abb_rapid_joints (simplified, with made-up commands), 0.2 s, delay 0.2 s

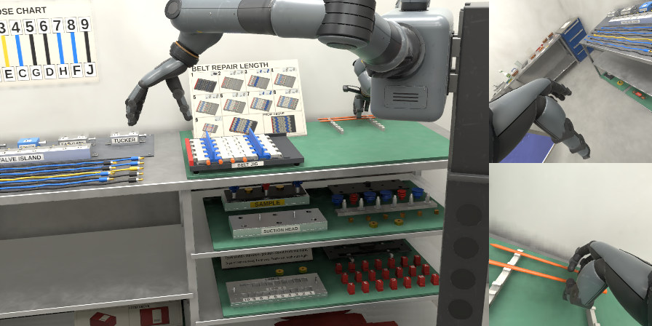R joints 37 106 -93 79 -143 25 -54, 317 -775 37, 18 -17 -97, 19 -96 20, 4, tips 17 32 108, 25 61 109, 6 44 75, -13 40 67. L joints 63 107 -59 105 -97 61 -135, 542 404 303, 0 0 -100, -92 -39 0, 96, tips 17 13 122, 29 -106 123, 6 -107 125, -18 -107 121. Torso joints 715. Base. Camera -86 1515 598, 35 -89 -31, -93 -35 -3
T_ROB_R: MoveAbsJ [36.9,106.4,-93.4,79.3,-143.3,24.6,-53.7], v10, fine, tool0;
T_ROB_R: g_MoveTo 3.7;
T_ROB_R: Set_thumb [17.3,32.1,107.7];
T_ROB_R: Set_index [25.2,60.9,108.9];
T_ROB_R: Set_middle [5.6,43.6,75.0];
T_ROB_R: Set_ring [-13.1,40.2,66.9];
T_ROB_L: MoveAbsJ [63.5,107.4,-59.3,105.0,-97.4,61.2,-135.1], v10, fine, tool0;
T_ROB_L: g_MoveTo 96.0;
T_ROB_L: Set_thumb [16.9,12.6,122.0];
T_ROB_L: Set_index [29.1,-106.0,123.5];
T_ROB_L: Set_middle [5.6,-106.9,124.6];
T_ROB_L: Set_ring [-18.0,-107.0,121.0];
Set_torso [715.3];
Set_base [0.0,0.0,0.0];

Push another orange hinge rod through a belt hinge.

T_ROB_R: MoveAbsJ [43.1,103.5,-101.4,77.7,-147.1,24.7,-48.4], v200, fine, tool0;
T_ROB_R: g_MoveTo 3.5;
T_ROB_R: Set_thumb [17.4,32.1,107.8];
T_ROB_R: Set_index [25.2,61.0,109.0];
T_ROB_R: Set_middle [5.6,43.6,75.1];
T_ROB_R: Set_ring [-13.1,40.2,67.0];
T_ROB_L: MoveAbsJ [63.5,107.4,-59.3,104.9,-97.4,61.2,-135.2], v10, fine, tool0;
